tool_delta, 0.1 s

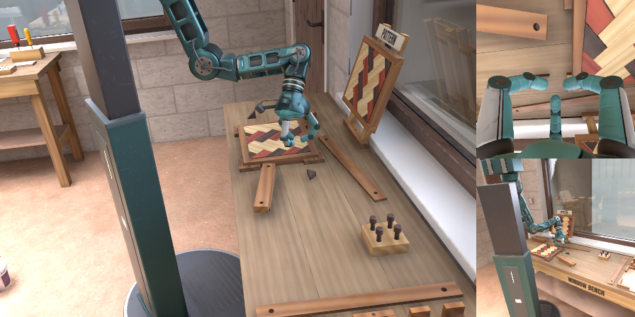R 112 586 1129, 5 100 -2, 53 -1 85, 28, tips 0 -22 136, 19 11 136, -19 11 136. Base. Camera 1479, -5 48 88, 100 10 0

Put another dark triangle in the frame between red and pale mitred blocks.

R485495507501504460501t500500500i500500500m500500500 B500500500
